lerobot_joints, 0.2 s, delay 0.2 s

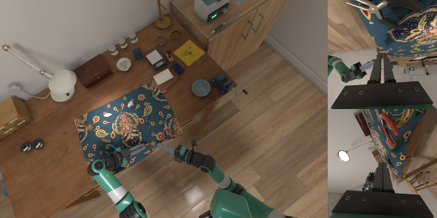R joints -18 18 111 -153 56 99, 496 53 806, 75 63 -21, -46 27 -85, 0. L joints 12 70 36 -130 106 97, 533 135 807, 6 -74 -67, 100 8 0, 6. Torso joints 95. Base. Camera 359 4 1697, 32 -7 -95, -47 -88 -10
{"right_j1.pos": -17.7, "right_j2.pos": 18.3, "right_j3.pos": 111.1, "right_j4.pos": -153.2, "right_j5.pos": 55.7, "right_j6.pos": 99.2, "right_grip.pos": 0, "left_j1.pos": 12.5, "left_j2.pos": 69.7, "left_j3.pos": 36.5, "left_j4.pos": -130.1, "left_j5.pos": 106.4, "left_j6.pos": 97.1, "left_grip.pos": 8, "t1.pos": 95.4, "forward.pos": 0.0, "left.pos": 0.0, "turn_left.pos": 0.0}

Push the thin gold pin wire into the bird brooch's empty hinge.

{"right_j1.pos": -19.9, "right_j2.pos": 22.3, "right_j3.pos": 103.0, "right_j4.pos": -154.4, "right_j5.pos": 51.2, "right_j6.pos": 98.9, "right_grip.pos": 0, "left_j1.pos": 12.5, "left_j2.pos": 69.7, "left_j3.pos": 36.5, "left_j4.pos": -130.1, "left_j5.pos": 106.4, "left_j6.pos": 97.1, "left_grip.pos": 4, "t1.pos": 95.4, "forward.pos": 0.0, "left.pos": -0.1, "turn_left.pos": 0.0}
